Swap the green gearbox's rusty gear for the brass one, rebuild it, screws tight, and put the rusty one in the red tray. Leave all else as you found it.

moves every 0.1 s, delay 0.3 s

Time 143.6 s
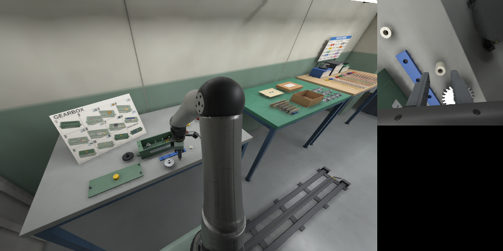C538 R492655373500600500507500400032e520536312

R500517500
R499519500
R500516500
R500510500
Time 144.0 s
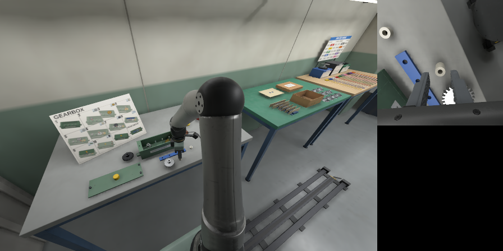C538 R492656374500600500507500400032e520536313

R500503500500500500468
hold
hold
hold
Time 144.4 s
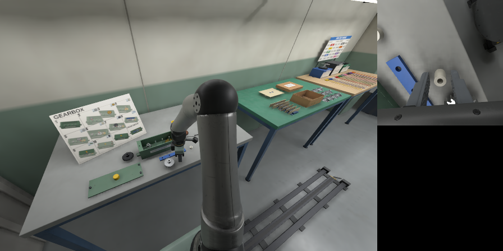C538 R491663373500600500507500400032e519539317

hold
hold
R500498500
R500488500
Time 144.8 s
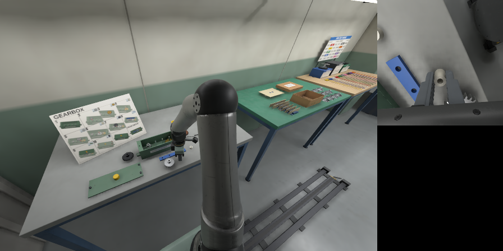C538 R491663373500600500507500400016e519539318

R500475500
R500461500
R498454503
R490462516
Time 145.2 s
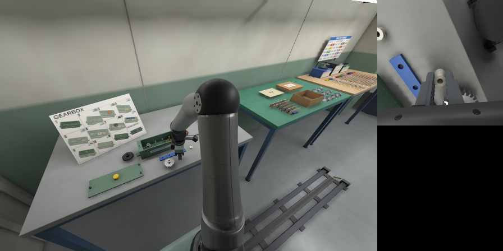C538 R491659373500600500507500400016e519538316

R481475531
R474489542
R472497547
R472501547
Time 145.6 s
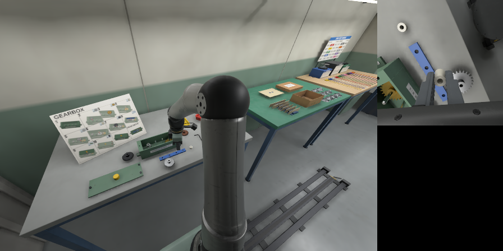C538 R488642378500600500507500400016e520534308

R474502543
R482507530
R490512517
R496509507
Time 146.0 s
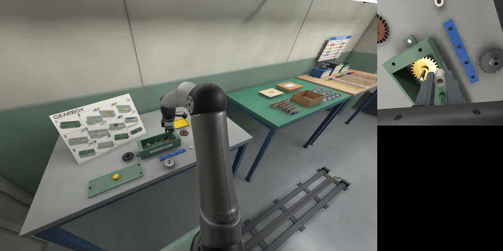C538 R477640398500600499507499400016e515543323

hold
hold
hold
hold
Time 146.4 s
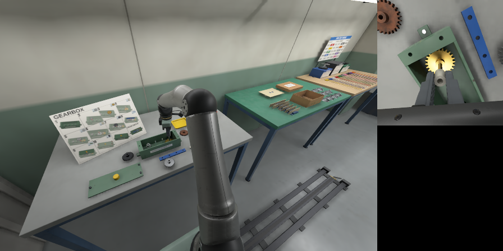C538 R472644405500600500507500400016e512550331

R500501499
R500502499
R500503500
R500505500
R500506500
R500506500
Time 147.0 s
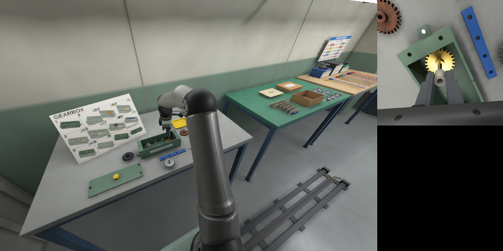C538 R472644405500600500507500400016e512550331

R500506500
R500506500
R500506500
R500505500
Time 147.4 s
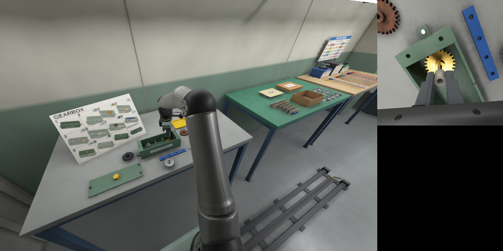C538 R472647405500600500507500400016e511551332

R500505500
R500505500
R500506500
R500506500
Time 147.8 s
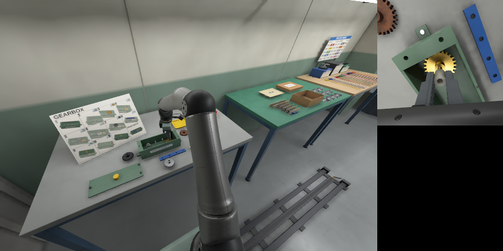C538 R472649405500600500507500400016e511551333

R500506500
R500505500
R500505500
R500505500
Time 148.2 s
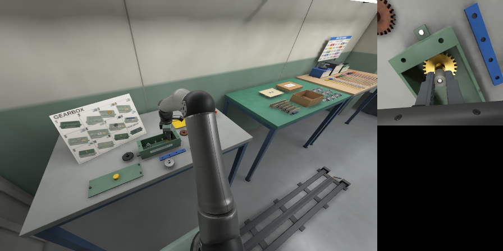C538 R472652405500600500507500400016e511552334

R500504500
hold
hold
R500501500500500500514
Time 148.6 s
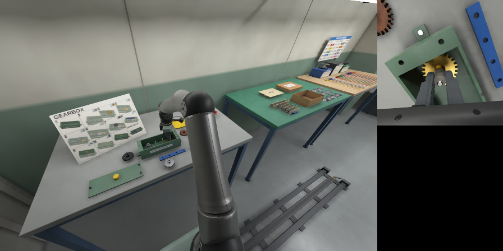C538 R472654405500600500507500400016e511553335

hold
hold
hold
R500493500
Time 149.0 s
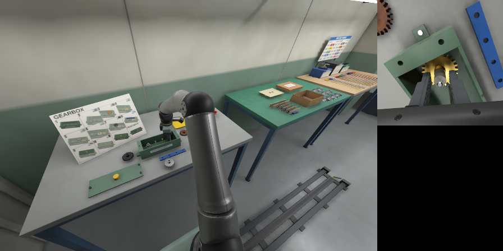C538 R472654405500600500507500400030e511553335

R500482500
R501474492500500500506
R502473479
R503480464
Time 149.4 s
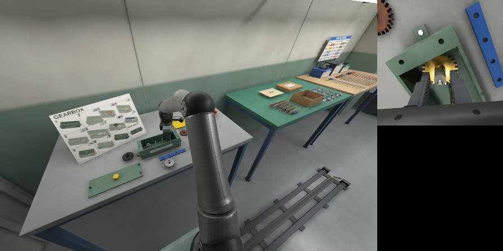C538 R472652405500600500507500400030e511553334

R504492452
R505501447
R505503445
R505509449
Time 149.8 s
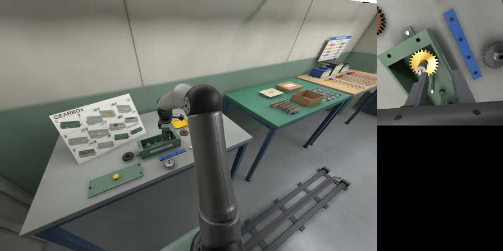C538 R473643393500600500507500400036e513545325

R504519458
R502525472
R501524487
R501517496
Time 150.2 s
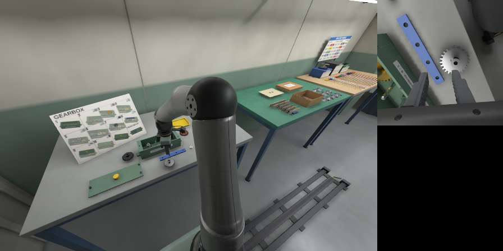C538 R476646370500600500507500400036e515535309

R500508500
hold
hold
hold
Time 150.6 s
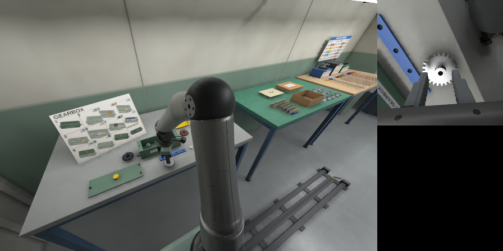C538 R476655365500600500507500400036e514535309

R500504500
R500508500
R500510500
R501508500
R500505500
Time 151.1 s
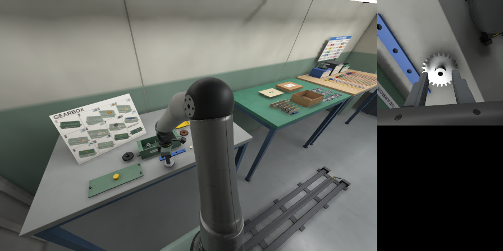C538 R476656365500600500507500400036e514536310

R500502500500500501464
hold
hold
hold
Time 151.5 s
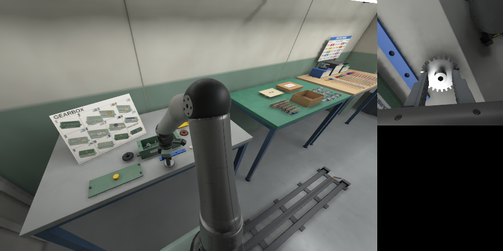C538 R476659365500600500507500400036e513537312

R500498500
R500487500
R500474500
R500459500
R499451504
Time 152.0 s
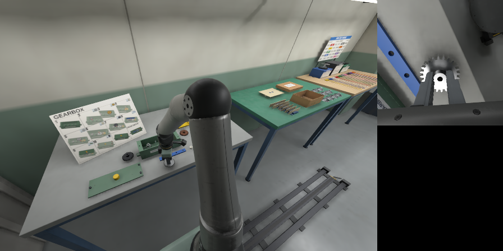C538 R476659365500600500507500400018e514537312

R493459519
R485475536
R481489548
R479497551e491523542
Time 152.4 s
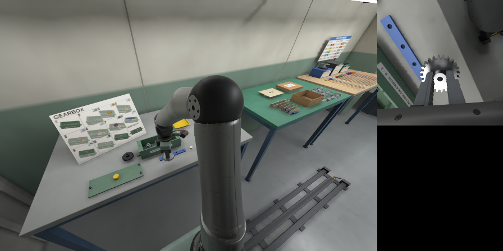C538 R476643365499600500507500400018e517532303

R480500551e490526542
R482501547501501500500
R486506533
R492511519
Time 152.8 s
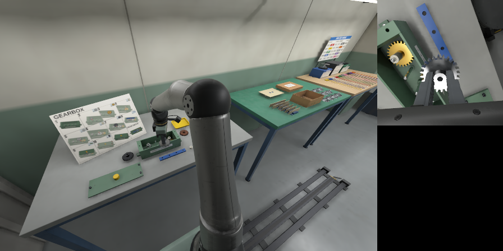C538 R468636384500600499508499400018e513539316

R497508508
hold
hold
hold
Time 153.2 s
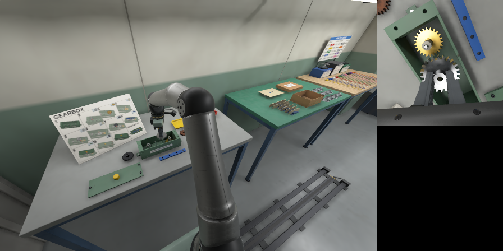C538 R463639399500600500507500400018e509548329

hold
R501500500
R501502500
R500503500
R500504500
